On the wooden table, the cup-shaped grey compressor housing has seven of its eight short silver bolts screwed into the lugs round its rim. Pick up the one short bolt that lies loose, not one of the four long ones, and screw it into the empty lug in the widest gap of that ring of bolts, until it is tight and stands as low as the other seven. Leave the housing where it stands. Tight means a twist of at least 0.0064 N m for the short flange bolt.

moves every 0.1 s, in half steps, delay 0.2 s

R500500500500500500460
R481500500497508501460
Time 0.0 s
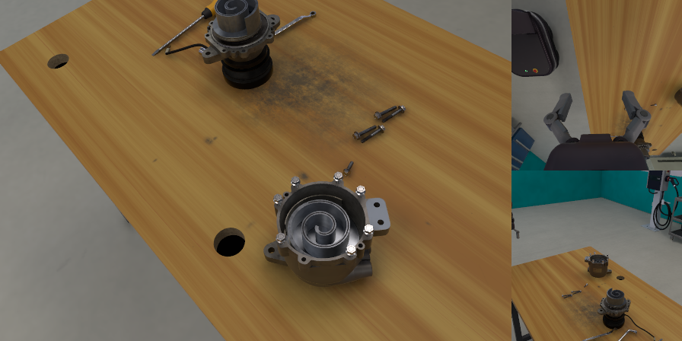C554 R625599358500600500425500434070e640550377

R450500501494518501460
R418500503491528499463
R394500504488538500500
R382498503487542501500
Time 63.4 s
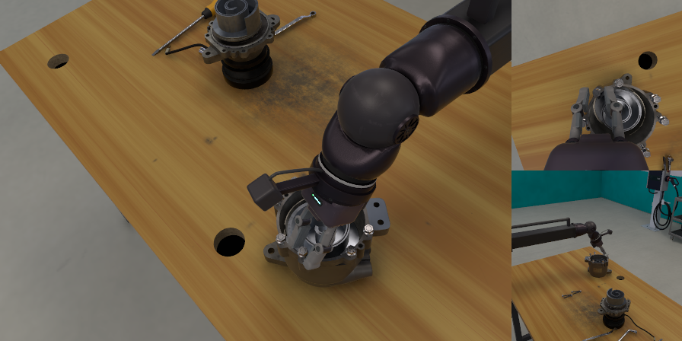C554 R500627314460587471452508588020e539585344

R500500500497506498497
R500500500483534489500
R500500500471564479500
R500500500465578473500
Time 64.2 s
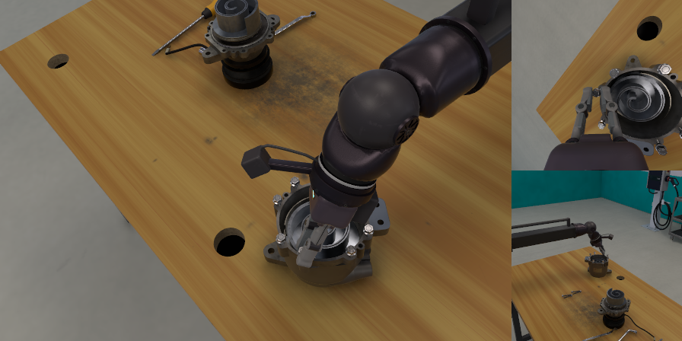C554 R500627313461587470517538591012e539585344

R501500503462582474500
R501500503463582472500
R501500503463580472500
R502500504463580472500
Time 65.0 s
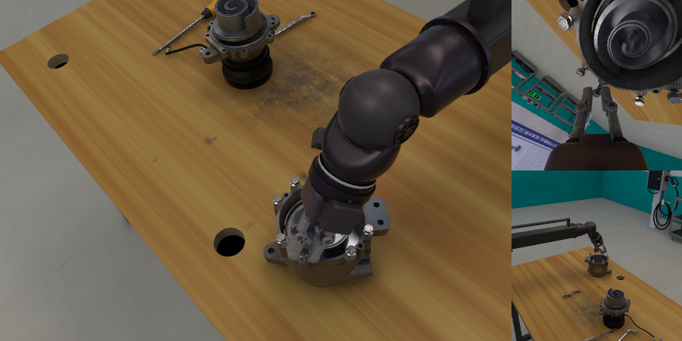C554 R500627313460586470591537484012e539585344

R502500501463582472500
R502500501463582472500
R502500501462580474500
R502500501462580474500
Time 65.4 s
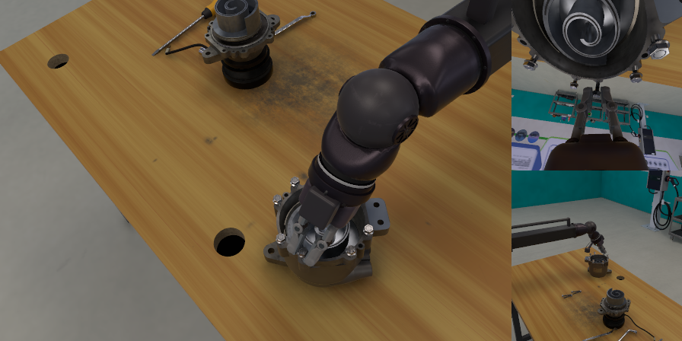C554 R500627314460587471568506427012e539585344

R502500501463580472500
R500498500463580472500
R500498500463582472500
R499498502463582472500
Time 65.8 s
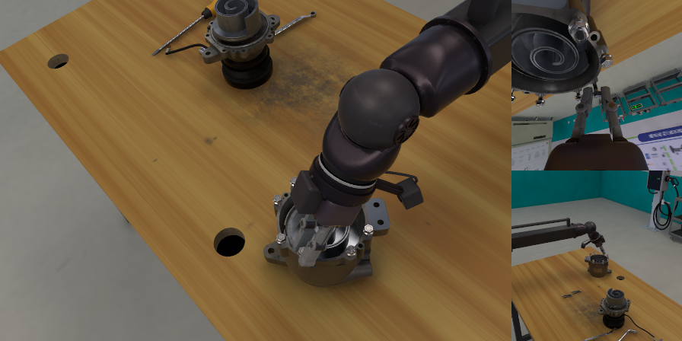C554 R500627314460587471512473404012e539585344

R501500503462582474500
R501500503462582474500
R501500503463580472500
R501500503462580471500
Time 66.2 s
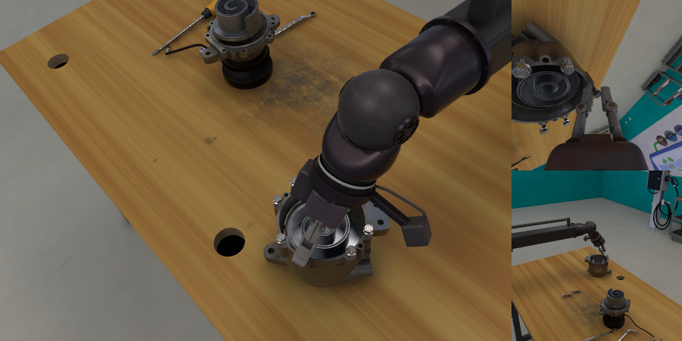C554 R500627313460587471450452428012e539585344

R501500503463582472500
R501500503463582472500
R502500504463582472500
R502500504463582472500
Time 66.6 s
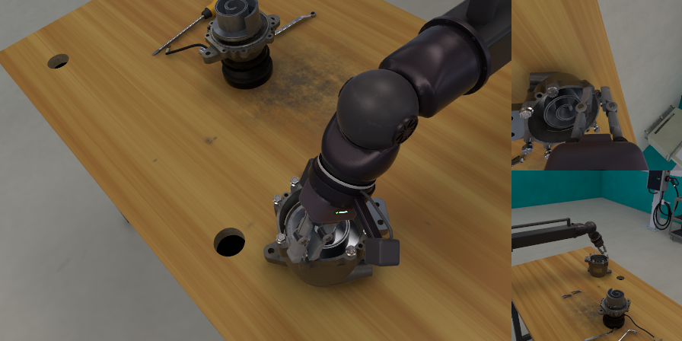C554 R500627313460587470410457495012e539585344

R502498504463582472500
R502498504463580472500
R502498501469564478500
R502500501484534488500
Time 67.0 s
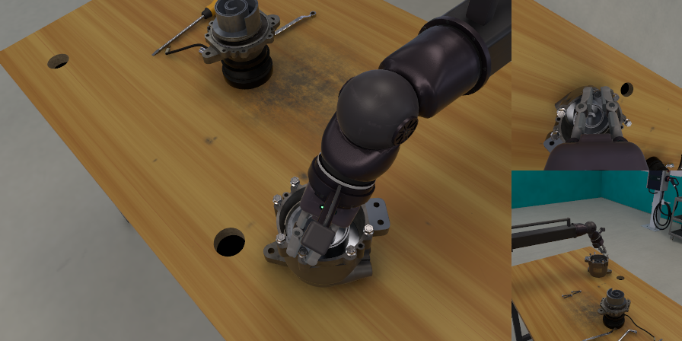C554 R500627314460587471417479551012e539585344

R502500501497510498510
hold
hold
hold
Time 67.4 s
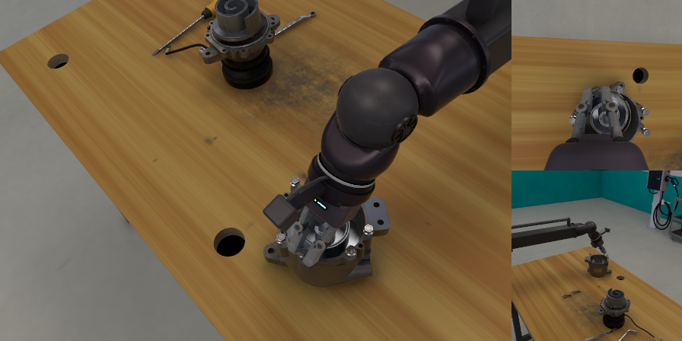C554 R500627314460587471430491570016e539585344

R500500500507484504500
R500500500521450516500
R499500502533426526500
R499500502537418528500
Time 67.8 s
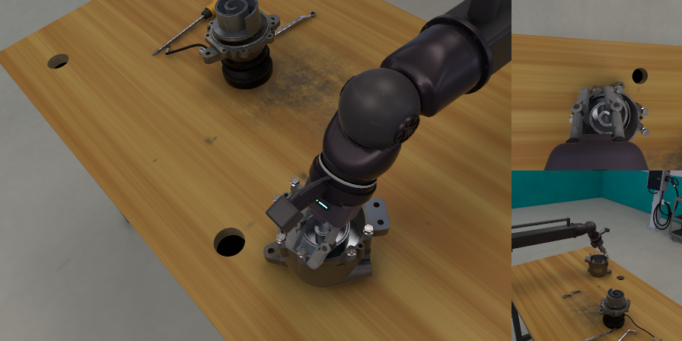C554 R500627314460587470423486563022e539585344

R500500500538418526500
R500500500538418526500
R500498500537418528500
R500498500538418529500
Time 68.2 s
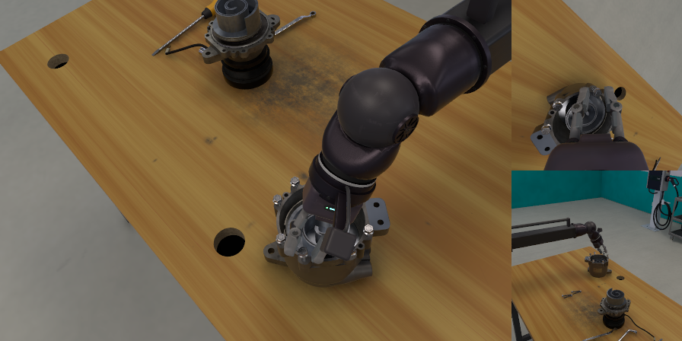C554 R500627314460587470409459501022e539585344

R500500500538418529500
R500500500538416526500
R500500500538418526500
R500498500537418528500
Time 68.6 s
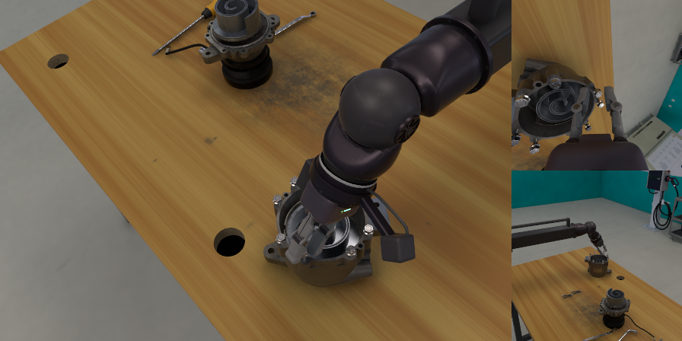C554 R500627314460587470440451437022e539585344

R500498500537416528500
R499500502540418527500
R499500502540418527500
R500500500537418528500
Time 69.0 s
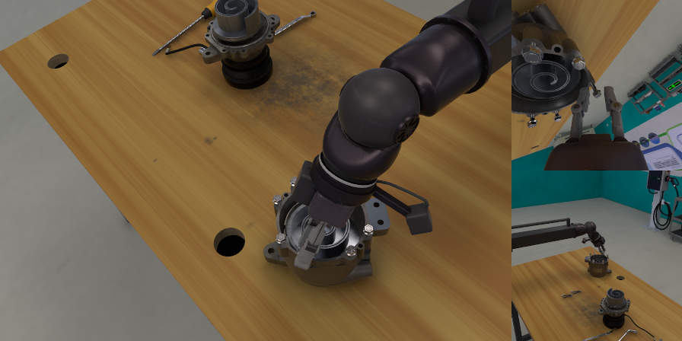C554 R500627314460587470501468405022e539585344

R500498500537418528500
R500500500537418528500
R500500500540418527500
R500500500540418527500
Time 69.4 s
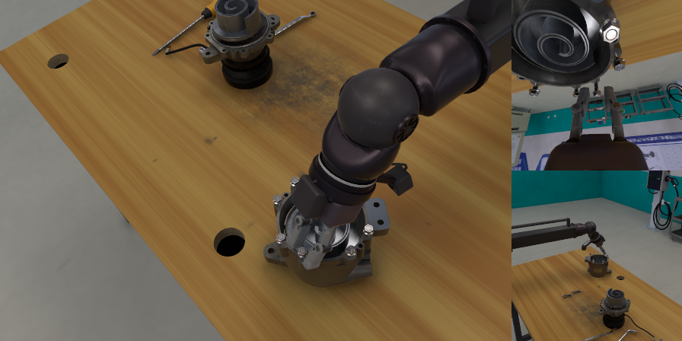C554 R500627314460587470561500420022e539585344

R500498500537418528500
R500498500537418528500
R500500500538416526500
R500500500538416526500
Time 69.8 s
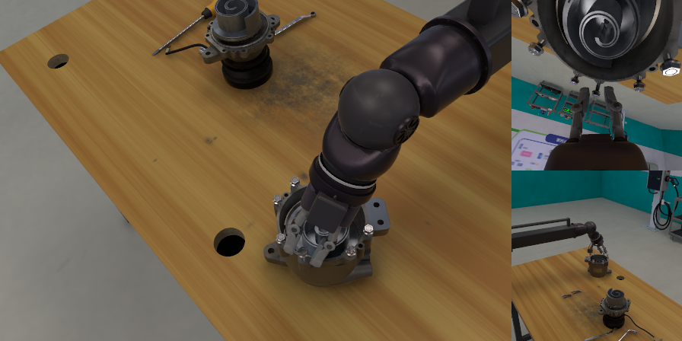C554 R500627314460587470591533475022e539585344

R499500502538418529500
R499498502538418529500
R500498500537418528500
R500500500537418528500
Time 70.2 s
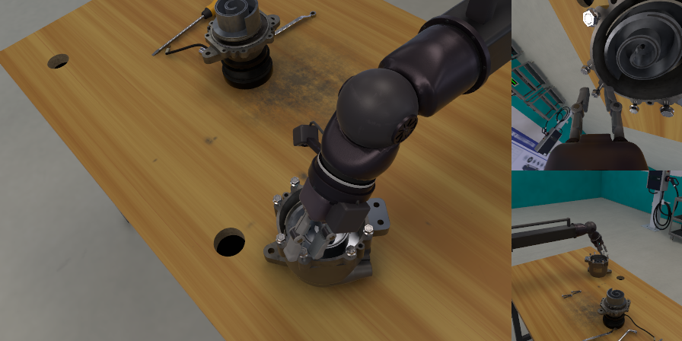C554 R500627314460587471576549542022e539585344

R500500500540418527500
R500500500538418526500
R500500500537416528500
R501498503537416528500
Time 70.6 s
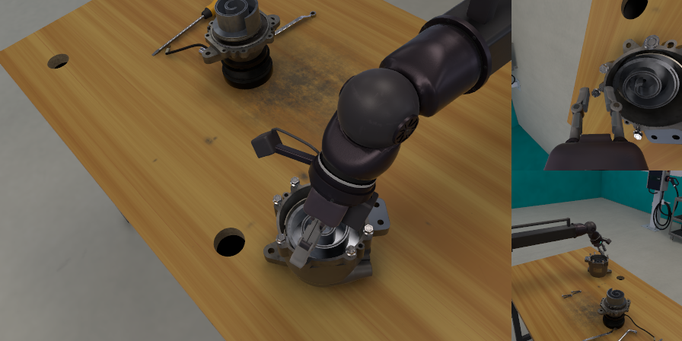C554 R500627314460587471524540588022e539585344

R502498501537418528500
R500500500531434522500
R500500500516466512500
hold
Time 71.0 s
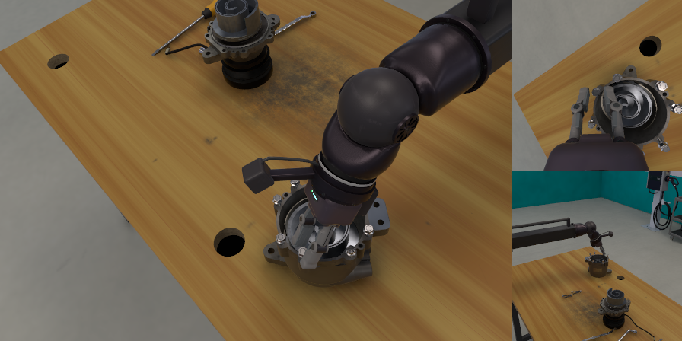C554 R500627314460587470460513591022e539585344

R500498500500500500500
hold
R500500500500500500488
hold
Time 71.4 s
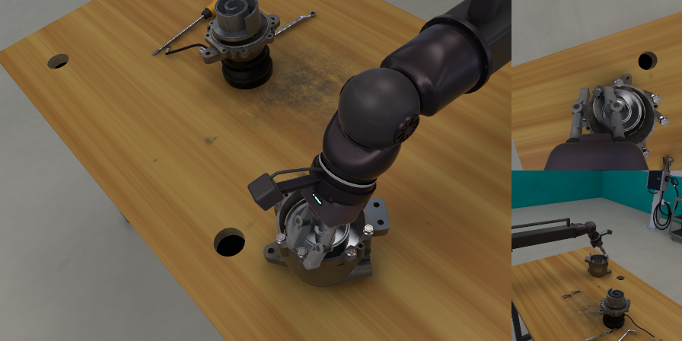C554 R500627314460587470452508587022e539585344

hold
hold
R500500500493516493500
R500500500477548483500
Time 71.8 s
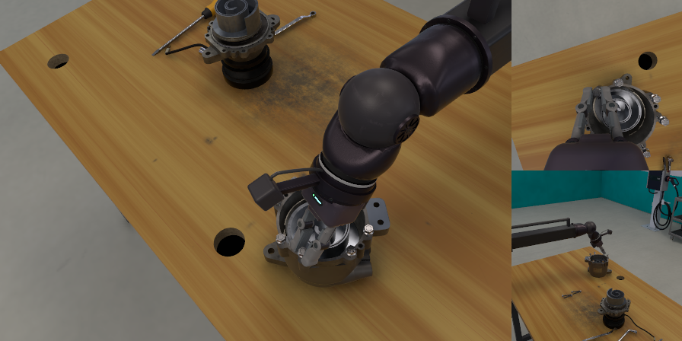C554 R500627314460587470452508587012e539585344

R500500500467572477497
R500498500465580473500
R499498502463580472500
R499500502462580474500
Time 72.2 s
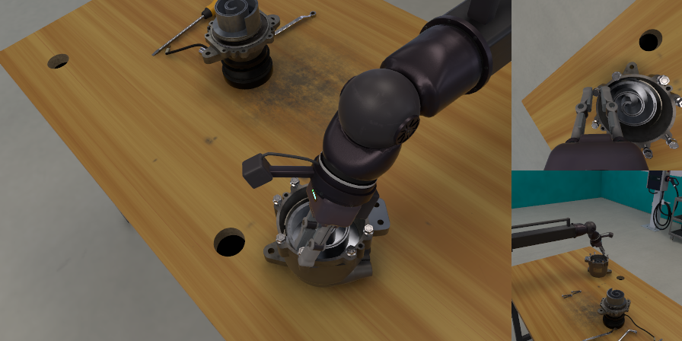C554 R500627314460587471499531595012e539585344

R499500502462582474500
R499500502463582472500
R499500502463580472500
R501500503463580472500
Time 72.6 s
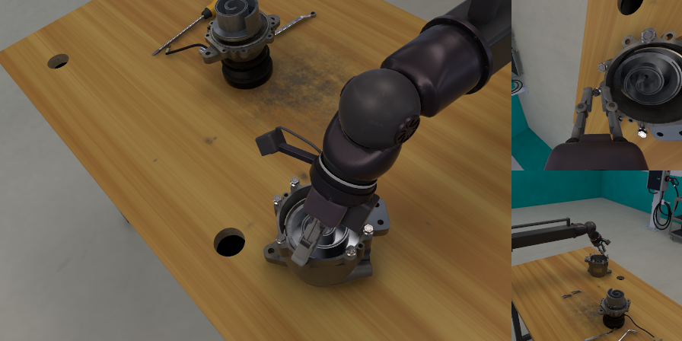C554 R500627313460587470559549564012e539585344

R500500504463582472500
R500500504463582472500
R501500503463582472500
R501500503463582472500
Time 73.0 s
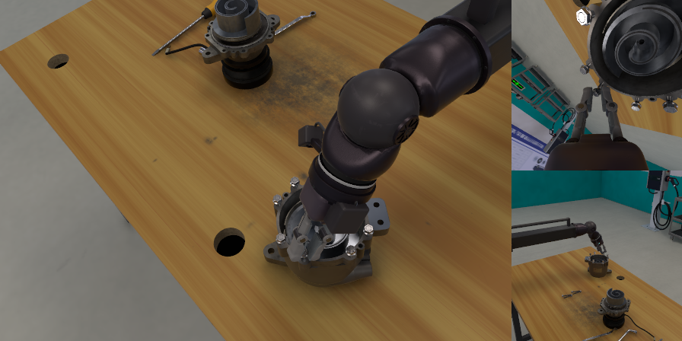C554 R500627313460587470590543503012e539585344

R501500503463580472500
R501500503463580472500
R501500503463580472500
R502500501463582472500
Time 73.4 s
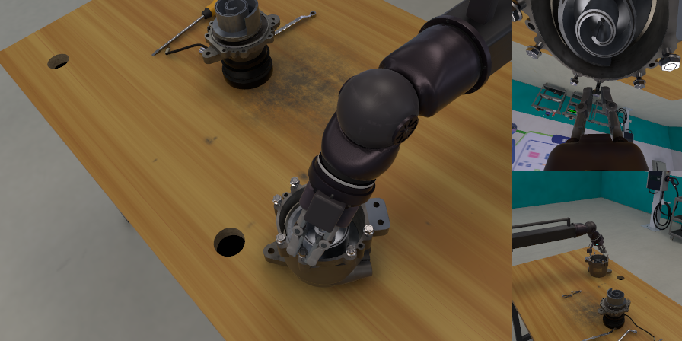C554 R500627314460587470579515440012e539585344

R502500501463582472500
R502500501463580472500
R502498501462580474500
R502500501462582474500
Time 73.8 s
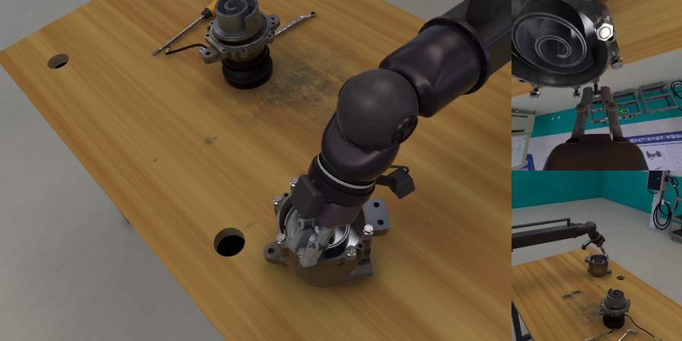C554 R500627314461587470529481406012e539585344

R502500501463582472500
R502500501463580472500
R499498502463580472500
R501498503462582474500
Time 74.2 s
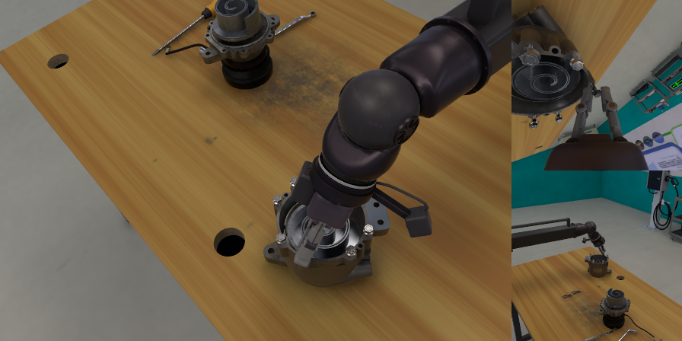C554 R500627313460587471465456417012e539585344

R501498503462582474500
R501500503463580472500
R501500503463582472500
R501500503463582472500
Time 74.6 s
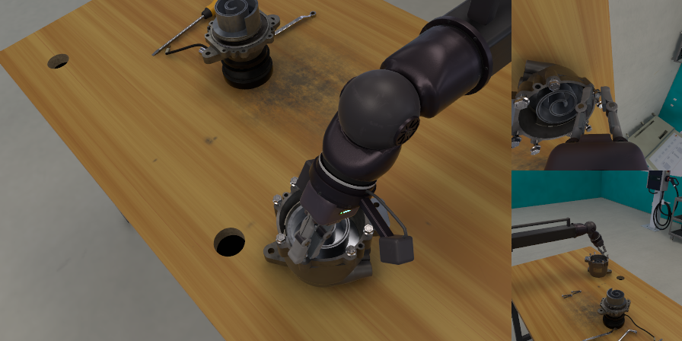C554 R500627313460587470418452468012e539585344

R501500503463580472500
R501500503463580472500
R501500503462582474500
R501498503464580475500
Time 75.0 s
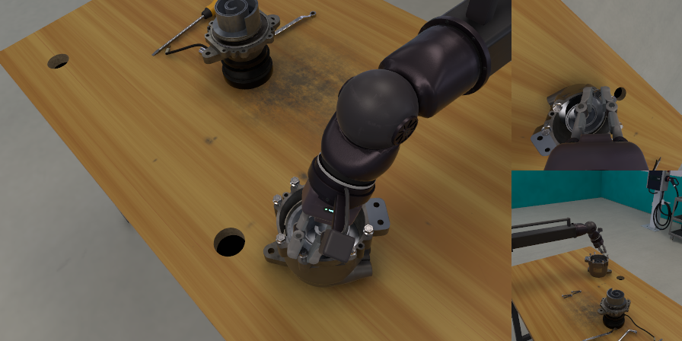C554 R500627313461587470411471534012e539585344

R502498501476554482500
R502498501491522492510
hold
hold
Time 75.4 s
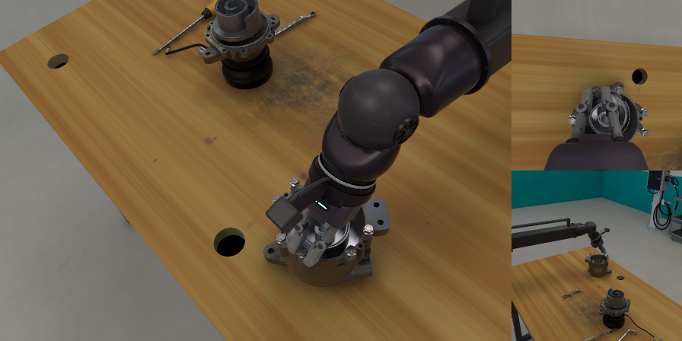C554 R500627314460587471429491570012e539585344

R499500502500498500500
R499500502500496500500
R500500500512472510500
R500500500528440520500
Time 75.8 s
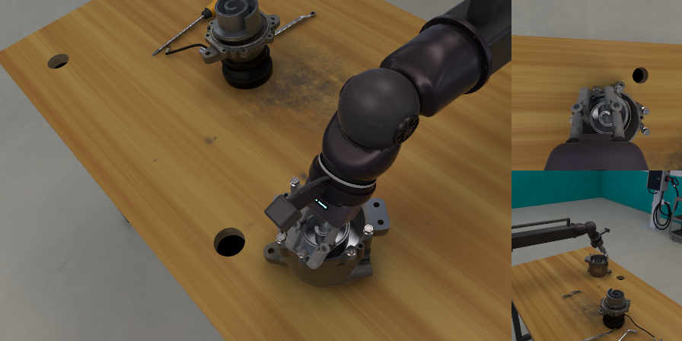C554 R500627314460587470429491570022e539585344

R500500500536422525500
R500498500537418528500
R500498500537416528500
R500498500540418527500
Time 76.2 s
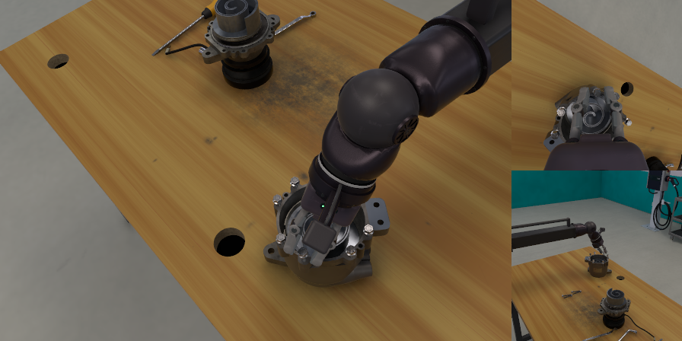C554 R500627314460587470409465520022e539585344

R499500502540418527500
R500500500537416528500
R500500500537418528500
R500500500537418528500
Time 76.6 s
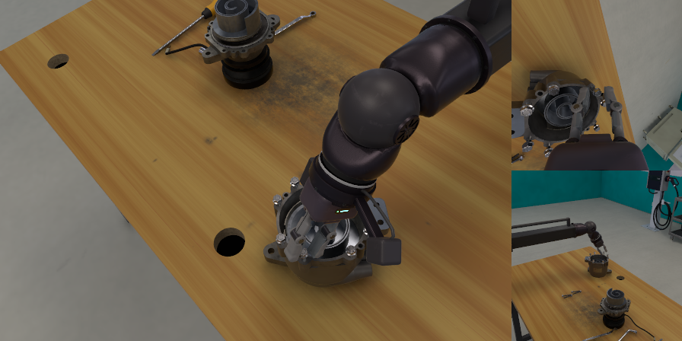C554 R500627314460587470427451452022e539585344

R500500500538418526500
R499500502537418528500
R500500500538416529500
R500500500538418529500
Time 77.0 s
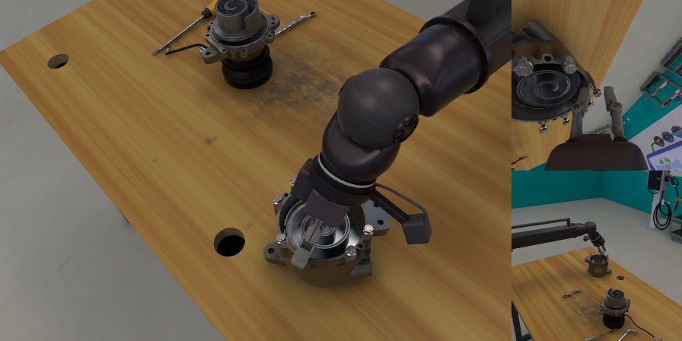C554 R500627314460587470482461410022e539585344

R500500500537418528500
R500500500538418526500
R500500500538418526500
R500500500537418528500
